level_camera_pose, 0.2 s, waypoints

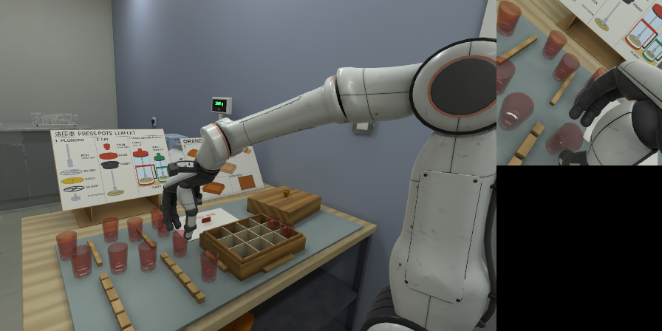R -165 336 642, 0 100 0, -72 0 70, 48, tips 22 32 177, 34 101 178, 9 102 178, -14 58 94, -31 56 85. Base. Camera 1278, 1 23 97, 100 -6 0
R459584410500600500428500570048t500500500i500500500m500500500r500500500l500500500 B500500500

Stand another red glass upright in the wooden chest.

R459587410500600500429500570040t500505500i500496500m500494500
